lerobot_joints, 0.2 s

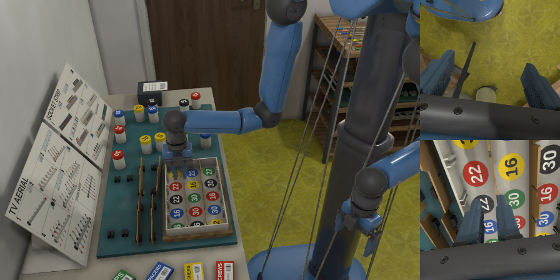R joints 19 -1 105 1 -104 -79, 411 -326 103, 1 1 -100, -87 50 0, 21. L joints -3 -45 138 0 -93 0, 169 211 117, 0 0 -100, 5 100 0, 94. Torso joints 831. Base. Camera 886 563 1042, -44 -65 -62, -81 58 -3
{"right_j1.pos": 19.0, "right_j2.pos": -0.8, "right_j3.pos": 105.5, "right_j4.pos": 0.7, "right_j5.pos": -104.5, "right_j6.pos": -78.9, "right_grip.pos": 23, "left_j1.pos": -2.9, "left_j2.pos": -44.7, "left_j3.pos": 137.7, "left_j4.pos": 0.1, "left_j5.pos": -93.1, "left_j6.pos": -0.1, "left_grip.pos": 100, "t1.pos": 830.7, "forward.pos": 0.0, "left.pos": 0.0, "turn_left.pos": 0.0}

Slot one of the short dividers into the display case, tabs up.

{"right_j1.pos": 24.3, "right_j2.pos": 7.5, "right_j3.pos": 95.8, "right_j4.pos": 0.2, "right_j5.pos": -103.3, "right_j6.pos": -84.3, "right_grip.pos": 23, "left_j1.pos": -2.9, "left_j2.pos": -44.8, "left_j3.pos": 137.7, "left_j4.pos": 0.1, "left_j5.pos": -93.1, "left_j6.pos": -0.1, "left_grip.pos": 100, "t1.pos": 830.7, "forward.pos": -0.1, "left.pos": -0.1, "turn_left.pos": 0.0}
